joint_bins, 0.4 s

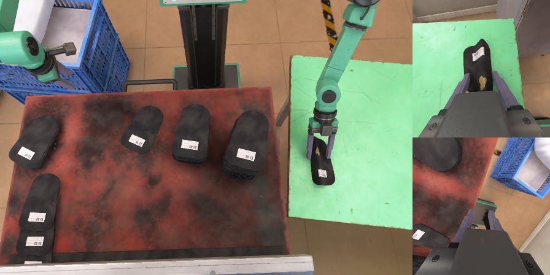R joints 116 98 -113 100 -92 105 -101, 301 -405 240, -21 1 -98, -95 -24 20, 34. L joints 43 71 -96 86 -13 -17 103, 501 373 17, 65 3 -76, 0 -100 -4, 53. Torso joints 800. Camera 754 -3 1003, -32 -1 -95, 3 100 -2

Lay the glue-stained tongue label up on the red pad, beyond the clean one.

128 128 128 127 128 128 127 108 133 129 123 130 134 125 121 85 128
